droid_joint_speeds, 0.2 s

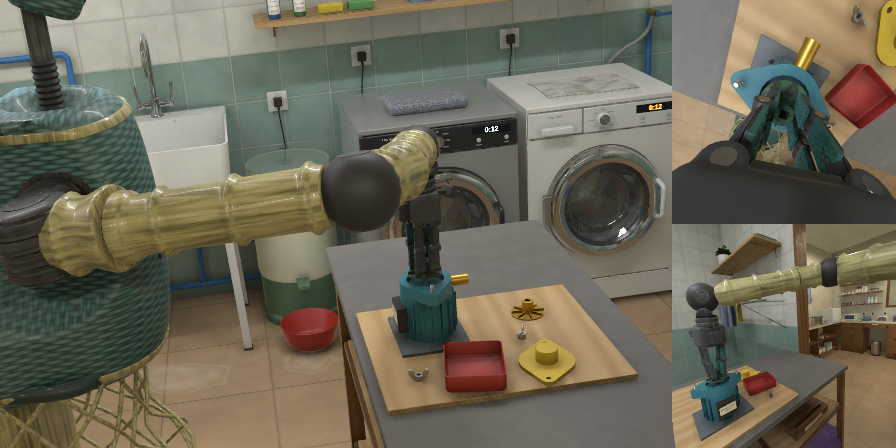R joints 99 14 78 99 97 79 65, 673 149 177, 0 1 -100, 31 -95 -1, 21. Torso joints 733. Camera 630 -1586 934, -7 93 -36, 100 4 -9

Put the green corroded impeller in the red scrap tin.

[0.03, -0.01, 0.00, -0.02, 0.03, 0.01, 0.22, 1.00, 0.000]
